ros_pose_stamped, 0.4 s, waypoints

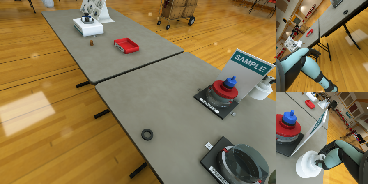R 372 -776 948, 1 0 -100, 100 -5 1, 16, tips 13 25 104, 18 53 105, 3 55 105. L 474 304 943, 2 3 -100, -63 78 2, 81, tips 13 17 100, 18 -96 100, 4 -96 102. Base. Head -24 32. Camera 208 -38 1260, 61 -34 -71, -39 -91 10
right_pose: {position: {x: 0.3724, y: -0.7761, z: 0.9480}, orientation: {x: 0.725, y: 0.688, z: 0.002, w: 0.002}}
right_gripper: {position: 0.0158}
right_thumb: {thumb_x: 0.0130, thumb_y: 0.0254, thumb_z: 0.1039}
right_index: {index_x: 0.0180, index_y: 0.0525, index_z: 0.1050}
right_middle: {middle_x: 0.0033, middle_y: 0.0551, middle_z: 0.1052}
left_pose: {position: {x: 0.4737, y: 0.3044, z: 0.9426}, orientation: {x: -0.332, y: 0.943, z: 0.014, w: 0.013}}
left_gripper: {position: 0.0806}
left_thumb: {thumb_x: 0.0126, thumb_y: 0.0170, thumb_z: 0.0999}
left_index: {index_x: 0.0177, index_y: -0.0956, index_z: 0.1001}
left_middle: {middle_x: 0.0037, middle_y: -0.0958, middle_z: 0.1017}
base: {forward: 0.0000, left: 0.0000, turn_left: 0.000}
head: {pan: -0.417, tilt: 0.559}

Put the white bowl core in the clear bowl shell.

right_pose: {position: {x: 0.3335, y: -0.7839, z: 0.9920}, orientation: {x: 0.726, y: 0.688, z: 0.001, w: 0.000}}
right_gripper: {position: 0.0007}
right_thumb: {thumb_x: 0.0146, thumb_y: 0.0422, thumb_z: 0.0979}
right_index: {index_x: 0.0172, index_y: 0.0413, index_z: 0.1010}
right_middle: {middle_x: 0.0033, middle_y: 0.0472, middle_z: 0.1023}
left_pose: {position: {x: 0.4734, y: 0.3044, z: 0.9426}, orientation: {x: -0.332, y: 0.943, z: 0.013, w: 0.013}}
left_thumb: {thumb_x: 0.0126, thumb_y: 0.0172, thumb_z: 0.0995}
left_index: {index_x: 0.0177, index_y: -0.0957, index_z: 0.1000}
left_middle: {middle_x: 0.0038, middle_y: -0.0961, middle_z: 0.1017}
base: {forward: 0.0001, left: 0.0000, turn_left: 0.000}
head: {pan: -0.416, tilt: 0.558}
